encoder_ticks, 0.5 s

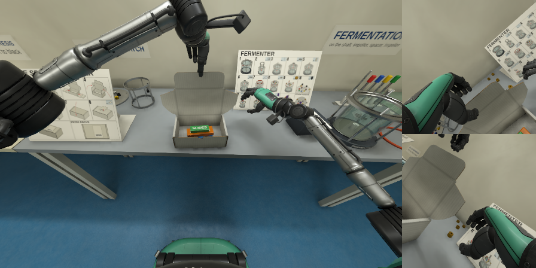R joints 34 43 -23 92 76 -28 -28, 653 -209 939, 55 34 -77, 66 40 64, 47, tips 15 16 124, 21 78 125, 4 78 125, -12 79 122, -27 80 109. L joints 97 23 -72 93 43 -82 59, 613 -3 1118, 29 0 -96, -95 11 -29, 44, tips 15 -17 125, 21 -76 125, 4 -76 126, -12 -76 122, -28 -79 110. Torso joints 244. Base. Head 0 40. Camera 138 0 1295, 68 0 -73, 0 -100 0
2434,2534,1786,3094,2916,1731,1732,47,15,16,124,21,78,125,4,78,125,-12,79,122,-27,80,109,3155,2305,1230,3104,2537,1112,2717,44,15,-17,125,21,-76,125,4,-76,126,-12,-76,122,-28,-79,110,244,0,0,2048,2048,2503

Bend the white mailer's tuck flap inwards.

2434,2534,1787,3094,2916,1732,1733,47,15,16,124,21,78,126,4,77,125,-12,79,122,-28,81,109,3131,2296,1223,3074,2536,1132,2708,31,15,-24,125,21,-70,125,4,-70,126,-12,-70,122,-28,-74,110,244,0,0,2048,2048,2503
